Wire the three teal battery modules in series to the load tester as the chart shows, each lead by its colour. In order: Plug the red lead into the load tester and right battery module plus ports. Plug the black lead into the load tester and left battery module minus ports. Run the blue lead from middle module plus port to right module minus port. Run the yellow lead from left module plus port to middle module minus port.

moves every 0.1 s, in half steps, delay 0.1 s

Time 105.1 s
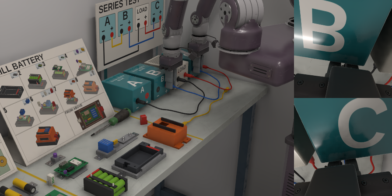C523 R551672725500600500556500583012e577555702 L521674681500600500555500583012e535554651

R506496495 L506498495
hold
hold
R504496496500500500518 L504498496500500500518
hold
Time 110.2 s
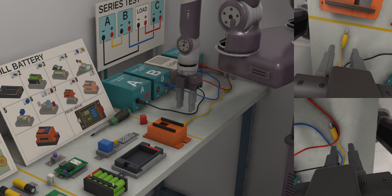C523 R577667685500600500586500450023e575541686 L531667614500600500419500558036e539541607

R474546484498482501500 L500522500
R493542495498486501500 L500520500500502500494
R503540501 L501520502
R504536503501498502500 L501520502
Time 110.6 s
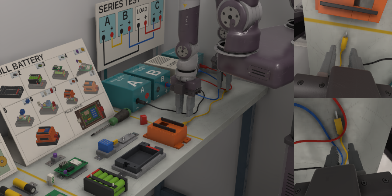C523 R573677683501600500591499459023e570551685 L530672614500600500419500559030e538546608

R506520508 L500520500501502502500
R510504515 L497520499
R512496521 L500518500
R513496522 L502516499500500500497e482516513
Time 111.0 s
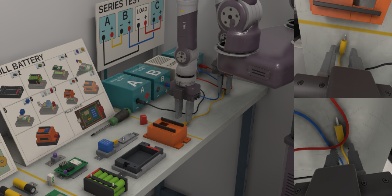C523 R575680686500600500591500459023e571554688 L530677614500600500420500560030e535550610

R514498524 L502512499e482514513
R512502525 L500510500e486512512
R512504523 L501516502e482516513
R512504519 L502522499e478522518
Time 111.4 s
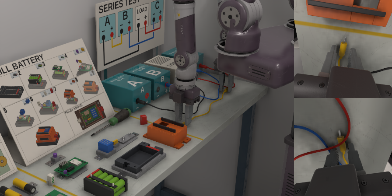C523 R577680692500600500591500459023e574554694 L530680614500600500420500560027e531553613

R507502510 L502514499
L502504499
hold
hold
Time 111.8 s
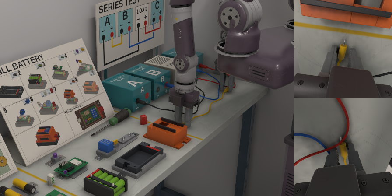C523 R578680693500600500591500459023e575554695 L530682614500600500420500560027e530555615

R502502499 L502500499
R502506499500500500477 L502504499500500500473
Le491504504
hold
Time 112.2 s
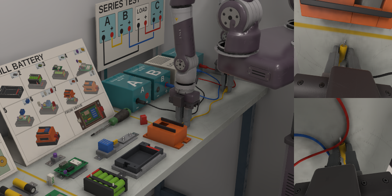C523 R578681693500600500591500459012e574555695 L530683614500600500420500560012e529556615

hold
hold
hold
R491496478500492500500e502500499 L501484502500510500500e497486504
R480486454500482500500 L501464506500520500500
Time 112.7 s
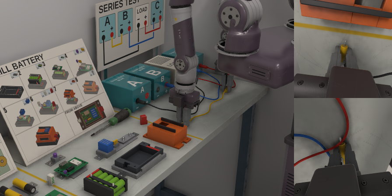C523 R577681691500600500592500461012e574555694 L530682615500600500421500562012e529555616

R470458448500472500500 L498446510500530500500
R469432451500468500500 L501436511500534500500
R472414467498466501500 L502428513500536500500
R476404483498466501500 L500428513500538500500
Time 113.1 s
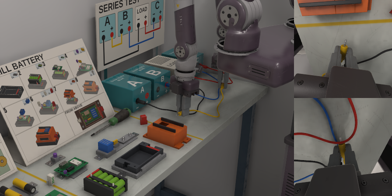C523 R571668681500600500598500482012e571542681 L529668617499600500438499579012e533541615

R476402492500466500500 L498430514499538498500
R472402494499464498500 L499428516499538498500
R458412487499464498500 L494430514500538500500
R441424480499466498500 L485432514500538500500
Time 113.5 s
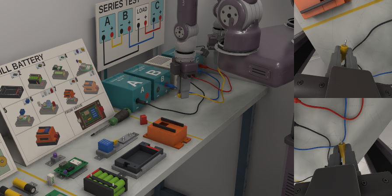C523 R564648679500600500600500508012e580524673 L528653620499600501463499593012e538528611

R424446473500466500500 L470438517499540498500
R413466469498464501500 L458448519499538498500
R408486467498464501500 L444466518500538500500
R405496466498466501500 L437482518500538500500
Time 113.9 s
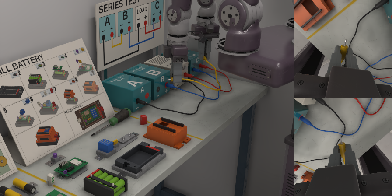C523 R546640672501600500594499534012e578523665 L520643624500600501491499600012e540521608

R405504466499466503500 L436500518500538500500
R408514467499466503500 L438514519500538500500
R417536472499466503500 L450532520501538502500
R431558478499466503500 L462548523501536502500
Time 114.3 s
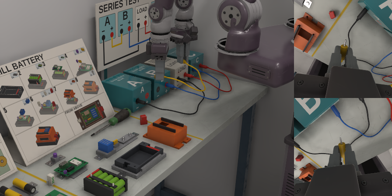C523 R526644665501600500582499557012e568533660 L506646628501600500519499598012e531526611

R454578487499466503500 L478558522501536502500
R474590497499466503500 L491562522501536502500
R488590504499468503500 L501558520501534502500
R496584506501472502500 L507554514501532502500
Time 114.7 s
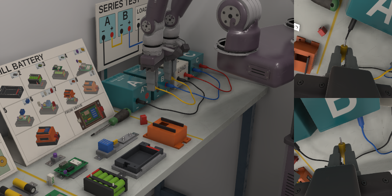C523 R518664664501600500563500577012e560550659 L503661633501600500547500588012e524537617

R501564506501478502500 L505542511501524502500
R502546504499484503500 L504528509501516502500
R501524502 L504514504501508502500
R504508503500498500500
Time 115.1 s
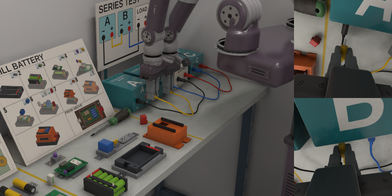C523 R517672664500600499556500583012e557559660 L503666635500600500556500583012e522543621

L504498500500500500500
hold
hold
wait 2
R504498500 L503498501
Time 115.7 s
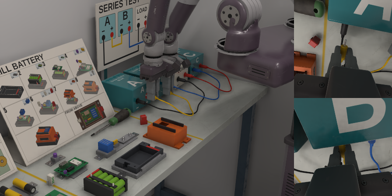C523 R517672664500600500556500583012e557559660 L503666635500600500556500583012e522543621

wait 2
R503498501
hold
R515488513 L514504520
R540470532 L536514551
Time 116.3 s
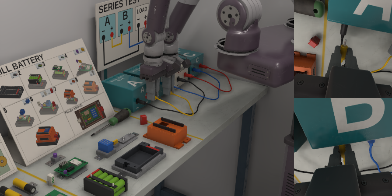C523 R518672665500600500556500583012e558558661 L504667636500600500556500583012e522543622

R553462545 L540526567500502500500
R553464543 L519534562
R537474529 L502530539
L498514514
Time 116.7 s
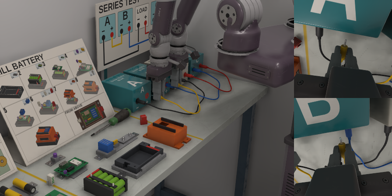C523 R528665673499600499556501583012e562548667 L509673648500600499556500583012e525550631

R504496500 L500502500
hold
hold
L503498501
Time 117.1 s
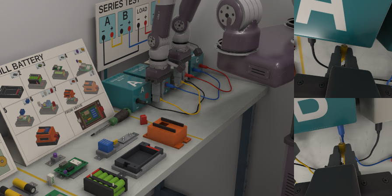C523 R528665674500600500556500583012e562548667 L508674649500600500556500583012e525551631

hold
L503498501
hold
hold
L496496502
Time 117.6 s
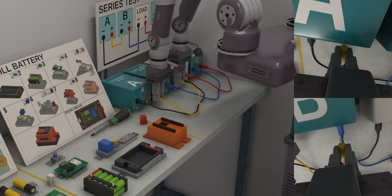C523 R528665674500600500556500583012e562548667 L508674649500600500556500583012e525551631

L489496505500498500500
L488496508
L488496508
L490498507
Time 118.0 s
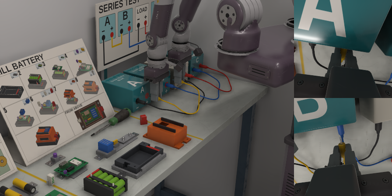C523 R528665674500600500556500583012e562548667 L506673650501600500556500583012e524551631

L491498509
L489498510
L483498515
L479498517
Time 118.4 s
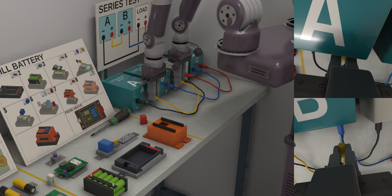C523 R528665674500600500556500583012e562548667 L503674652501600500556500583012e522552632

L478498518
L479498517
L487498513
L496498506
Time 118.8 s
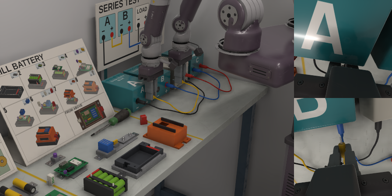C523 R529664674500600500556500583012e562548667 L502674652502600499556500583012e521554632

L506498499
L510498497
hold
L508496498
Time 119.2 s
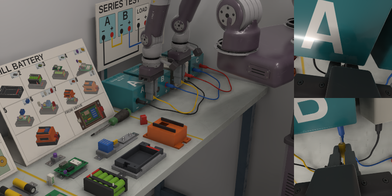C523 R528665674500600500556500583012e562548667 L502674653500600500556500583012e522552632

hold
L508496498500500500518
hold
hold
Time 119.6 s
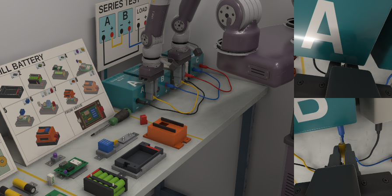C523 R528665674500600500556500583012e562548667 L502674652500600500555500583030e523552632

hold
hold
hold
hold
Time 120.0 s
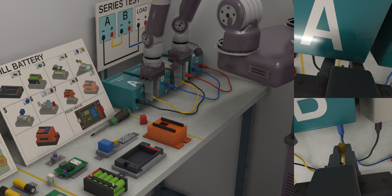C523 R528665674500600500556500583012e562548667 L503673652500600500556500583030e523552632

hold
L504498498
hold
hold
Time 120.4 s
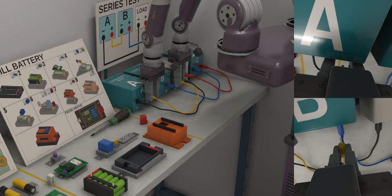C523 R528665674500600500556500583012e562548667 L503673652500600500556500583030e523552632

R490504480 L505468488
R477512462 L506440472
R465518452501500502500 L499440443
R459524453 L491458418
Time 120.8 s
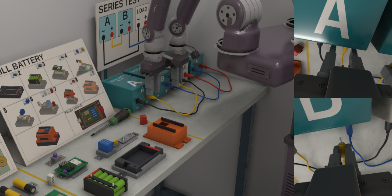C523 R524667668500600500556500583012e560552662 L503665646500600501556500583030e524543626

R466528472 L488474421
R475526495 L491484442
R487514506 L496492469
L502496490
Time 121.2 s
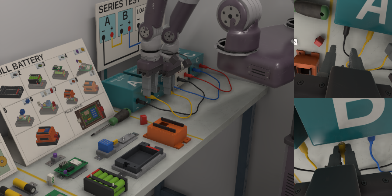C523 R518672664500600500556500583012e557559660 L500661633500600501555499583030e522539618

R503498501
hold
hold
hold
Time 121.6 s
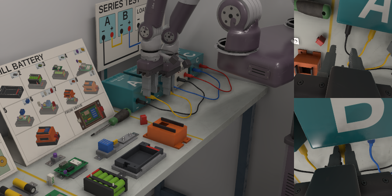C523 R518672664500600500556500583012e557559660 L501661633500600500556500583030e522539618

hold
hold
hold
R496496500500502500500
R489496501500504500500
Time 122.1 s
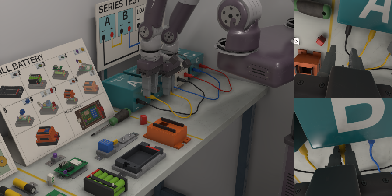C523 R516672665500600500557500582012e557559660 L501661633500600500556500583030e522539618

R490496503
R491498504
R490498507
R491498509
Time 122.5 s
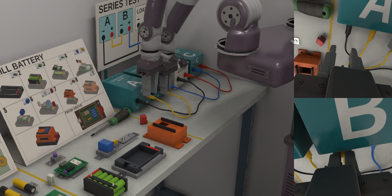C523 R514672665500600500557500582012e557561660 L501661633500600500556500583030e522539618

R487498511
R479498517
R469500522
R460500528
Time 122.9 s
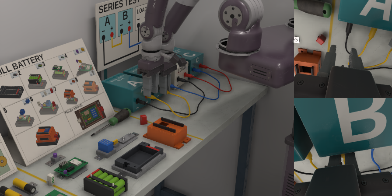C523 R512672667501600499557500582012e557563662 L501661632500600500556500583030e522539618

R472502520
R486500512
R499500503
R511500495
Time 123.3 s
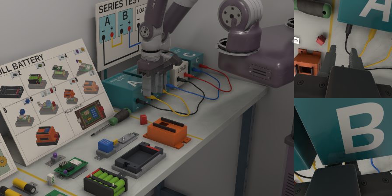C523 R511672668501600499557500582012e556564662 L501661633500600500556500583030e522539618

R513500494
hold
R513498494
hold
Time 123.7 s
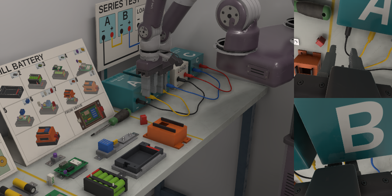C523 R511672668500600500557500582012e557562662 L500661633500600500556500583030e522539618

R513500494502500499517
hold
hold
hold
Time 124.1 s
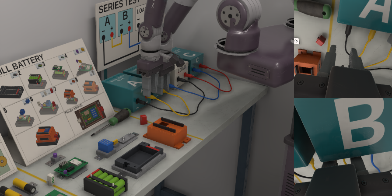C523 R512672667500600501557499582029e557562661 L501661633500600500556500583030e522539618

R503494501500500500503 L502496499
R505472497 L513484494
R515444490498500501512 L528470484500500500514
R534420479 L540454473
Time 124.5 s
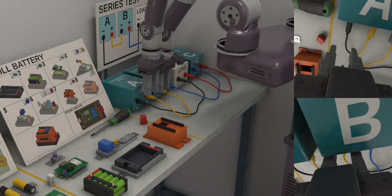C523 R513667666500600500557500582044e558556661 L503658631500600500556500583038e524535616

R549408469500500500505 L547444468500500500512
R552410465 L548444470
R548424467 L541452475
R538440477 L531462480
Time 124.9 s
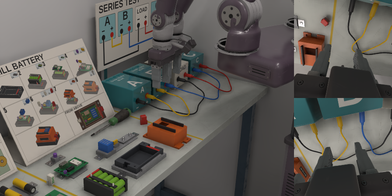C523 R523649659499600500557500582049e566537656 L512647625500600501556500583050e533525610

R528458484 L522472487
R516478492 L514486493
R507492496
L502498499
